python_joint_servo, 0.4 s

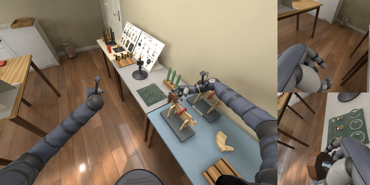R joints 42 53 -47 69 123 -71 4, 529 -260 180, -47 78 -41, 88 35 -33, 45, tips 17 6 125, 15 89 126, 6 44 63, -10 43 56, -22 42 51. L joints 29 31 -43 113 -12 -87 130, 605 196 212, 72 -29 -63, -36 -93 1, 13, tips 15 -27 124, 15 -66 125, 6 -44 74, -10 -41 66, -21 -39 59. Torso joints 760. Base. Camera 129 -7 690, 67 -6 -74, -8 -100 0
right.servo_j([0.735, 0.922, -0.820, 1.209, 2.151, -1.234, 0.074])
right.gripper.move(0.045)
right.move_thumb(0.017, 0.006, 0.125)
right.move_index(0.015, 0.089, 0.126)
right.move_middle(0.006, 0.044, 0.063)
right.move_ring(-0.010, 0.043, 0.056)
right.move_little(-0.022, 0.042, 0.051)
left.servo_j([0.505, 0.541, -0.754, 1.974, -0.209, -1.523, 2.267])
left.gripper.move(0.013)
left.move_thumb(0.015, -0.027, 0.124)
left.move_index(0.015, -0.066, 0.125)
left.move_middle(0.006, -0.044, 0.074)
left.move_ring(-0.010, -0.041, 0.066)
left.move_little(-0.021, -0.039, 0.059)
torso.move(0.760)
base.move(0.000, 0.000, 0.000)

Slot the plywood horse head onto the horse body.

right.servo_j([0.732, 0.924, -0.818, 1.212, 2.152, -1.232, 0.073])
right.gripper.move(0.058)
right.move_thumb(0.016, -0.003, 0.125)
right.move_index(0.015, 0.096, 0.126)
right.move_middle(0.006, 0.044, 0.070)
right.move_ring(-0.010, 0.041, 0.062)
right.move_little(-0.022, 0.040, 0.054)
left.move_little(-0.021, -0.040, 0.059)
